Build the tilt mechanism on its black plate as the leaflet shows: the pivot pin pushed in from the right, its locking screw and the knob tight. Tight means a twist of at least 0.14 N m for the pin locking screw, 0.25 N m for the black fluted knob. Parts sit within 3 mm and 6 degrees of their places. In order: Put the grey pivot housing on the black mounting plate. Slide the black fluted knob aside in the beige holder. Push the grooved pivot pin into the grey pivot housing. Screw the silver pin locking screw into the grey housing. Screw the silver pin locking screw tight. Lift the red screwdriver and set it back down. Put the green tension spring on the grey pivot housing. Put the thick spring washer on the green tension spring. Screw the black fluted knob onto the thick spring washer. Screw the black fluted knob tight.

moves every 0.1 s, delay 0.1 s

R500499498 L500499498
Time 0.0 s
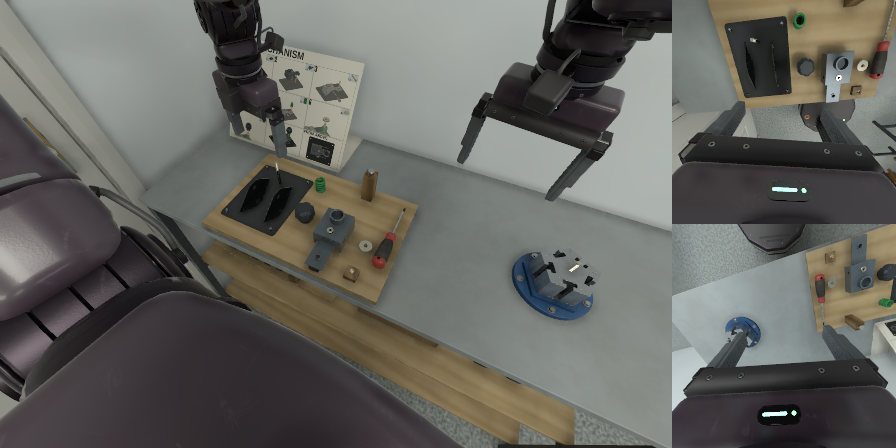C553 R557572325500600500420500560110e557488239 L461592370500600500580500439110e416505311 E537553

R502500496500507500500
R506500493500517500500
R511501490500527500500
R514502487500536500500
R515502486501541500500
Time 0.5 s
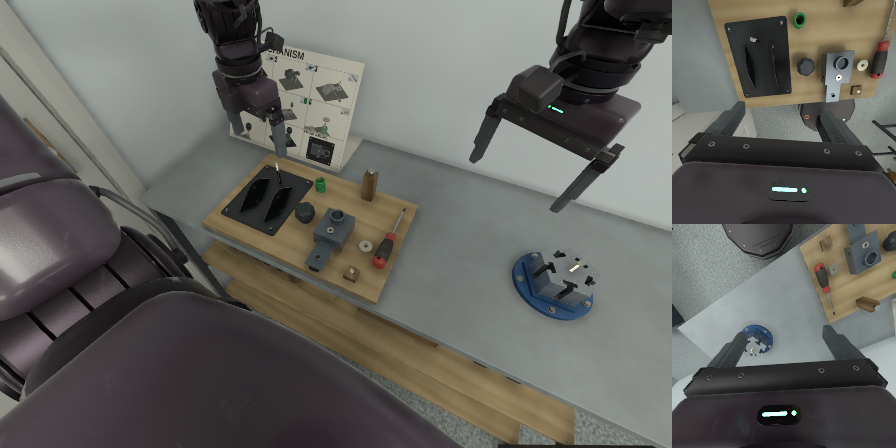C553 R561573321500600499449500586110e561488238 L461592370500600500580500439110e416505311 E537553

R515501486501542500500e522505497
R515501485500542500500e524507499
R515502485499541500500e522507499
R515502486500541500500
R514502486500541500500
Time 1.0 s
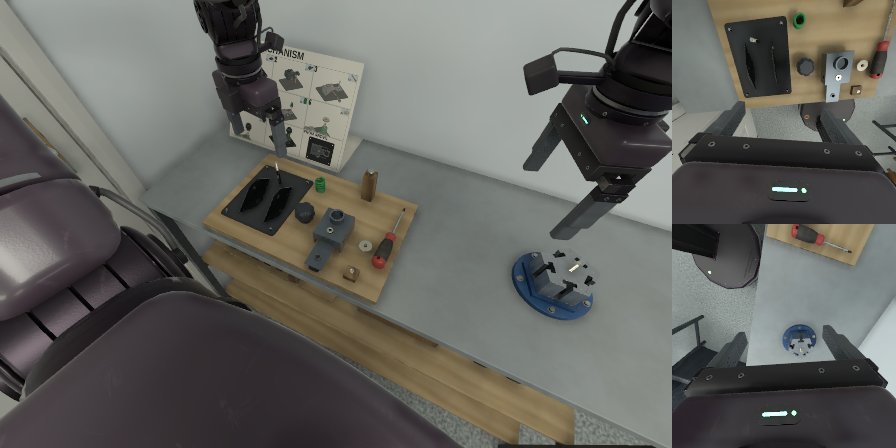C553 R569574314500600500527500596110e574491234 L461592370500600500580500439110e415505311 E537553

R515502485500542500500
R515502485500542500500
R515502486500541500500
R515502486500541500500
R514502486500542500500e513505494
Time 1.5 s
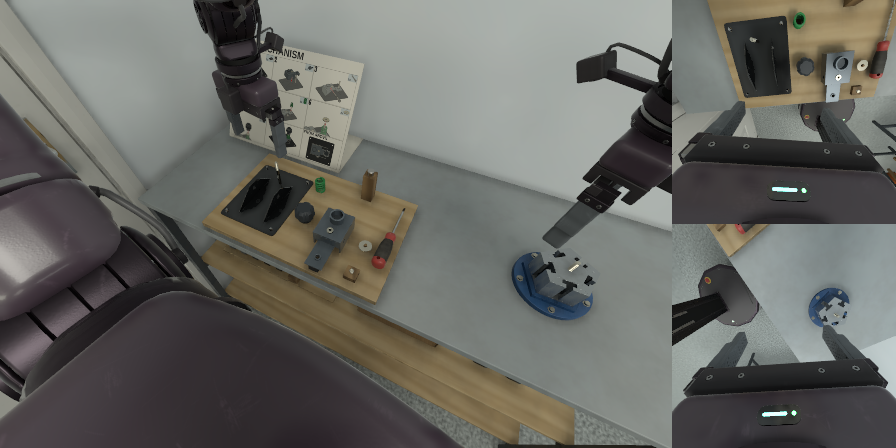C553 R577575307500600500588500548110e585495230 L461592370500600500580500439110e415506311 E537553

R515501486500542500500e510504493
R515501485500541500500
R514502485500541500500
R515502486500542500500e511505493
R515502486500542500500e505500491
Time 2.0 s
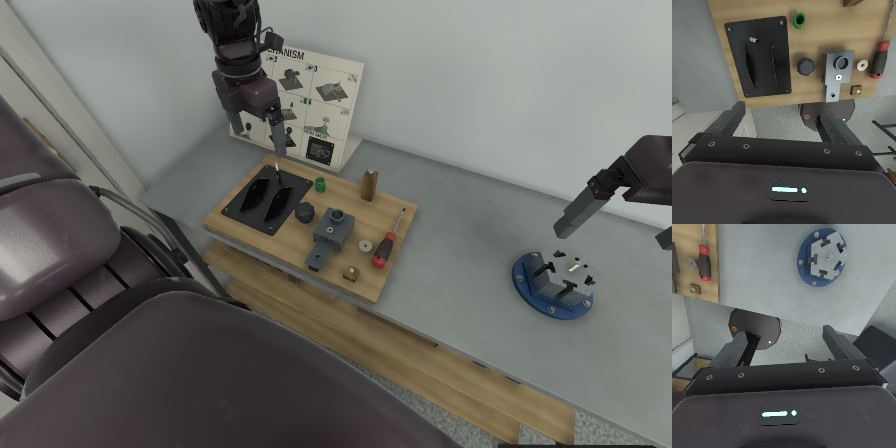C553 R585576300500600500596500470110e592497224 L460592370500600500580500439110e415505311 E537553

R515501486500542500500e504499491
R515502485500542500500e508504492
R515502485500542500500e508505492
R515502486500542500500e505502491
R515502486500542500500e506503492
